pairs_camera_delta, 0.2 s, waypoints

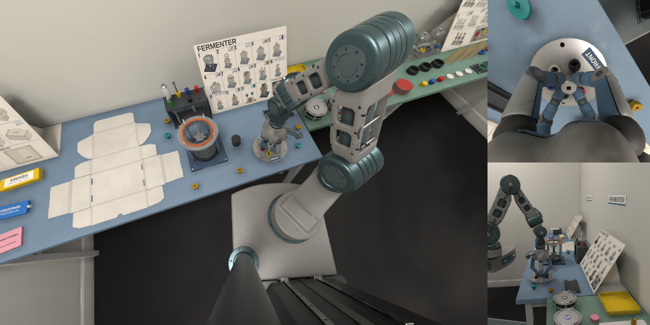R 124 -82 816, 1 41 91, -95 30 -13, 23, tips 0 -20 156, 20 0 156, 0 22 157, -22 0 157. Base. Camera 754, 0 -40 -92

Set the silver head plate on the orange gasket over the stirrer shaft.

position x=-1 y=-20 z=-43 rotation rx=+0.2 ry=-0.1 rz=+0.0 grip=-14 thumb thumb_x=+0 thumb_y=+16 thumb_z=-9 index index_x=-25 index_y=+0 index_z=-16 middle middle_x=+0 middle_y=-30 middle_z=-19 ring ring_x=+29 ring_y=+0 ring_z=-18 | base forward=+0 left=+0 turn_left=+0.0
